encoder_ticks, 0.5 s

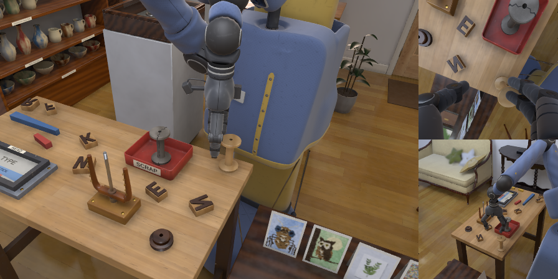R joints 144 18 -103 127 -60 43 -4, 468 53 142, 0 0 -100, -88 -47 0, 74, tips 0 -49 176, 15 47 178, -15 47 178. Torso joints 406. Base. Camera 1063 384 646, -69 -41 -60, -54 84 4
3688,2256,871,3491,1368,2535,2006,74,0,-49,176,15,47,178,-15,47,178,406,0,0,2048

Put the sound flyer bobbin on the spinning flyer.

3693,2252,926,3541,1391,2541,2098,74,0,-49,176,15,48,178,-15,47,178,406,0,0,2048
